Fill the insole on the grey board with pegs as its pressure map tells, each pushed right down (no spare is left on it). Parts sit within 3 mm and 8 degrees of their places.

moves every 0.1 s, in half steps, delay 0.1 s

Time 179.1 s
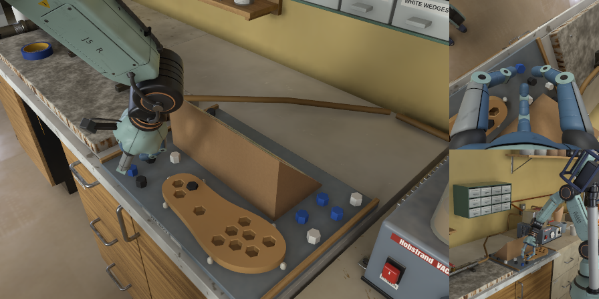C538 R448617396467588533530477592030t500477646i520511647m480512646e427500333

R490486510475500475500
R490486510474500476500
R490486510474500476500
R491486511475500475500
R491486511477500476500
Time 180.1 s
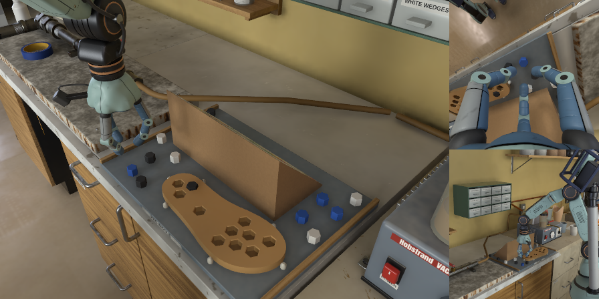C538 R446612399500600500526500597030t500477646i520511647m479511646e417498335

hold
hold
Rt500491503i508504503m493505503
Rt500472506i524514505m477514505
Rt500454503i540523503m461523503
Rt500456498i541524497m458524497
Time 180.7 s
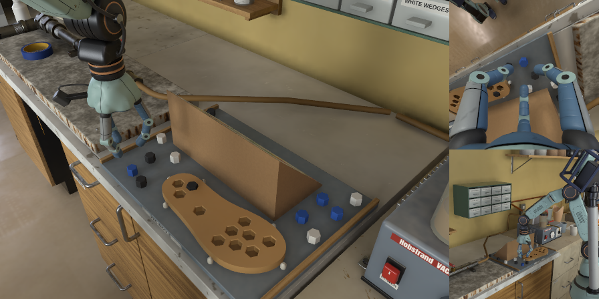C538 R445612399500600500526500597065t500458652i535520651m465520651e417498335

Rt500471495i529517494
Rt500484495
hold
Rt500496499
Rt500503501i497498500m502499500
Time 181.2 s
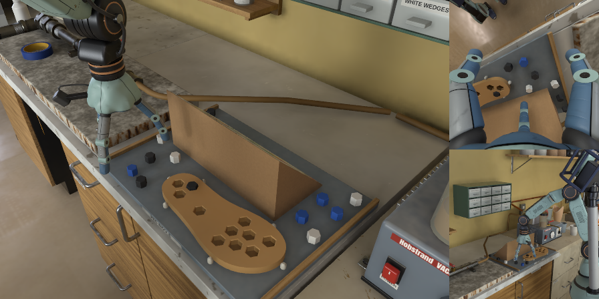C538 R445612399500600500526500597142t500418646i571541647m430540647e417498335

Rt500516500i489494500m510494500
R500502500t500513500
R501504498t500509499i490495499m509495499
R501506498t500505500i490494500m509495500
R500506500500502500500t500505500i490494500m509495500
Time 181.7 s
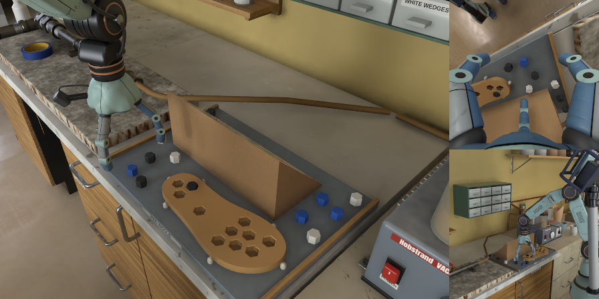C538 R446613399500600500526500597119t500432647i558533646m442534647e417498336

R500506500t500506500i489494500m510494500
R500506500t500507500i490494500m509495500
R502508501t500507500i490494500m510494500
R502508501t500508500i490494497m510494500
R500506500500502500500t500508500i490494493m510494496
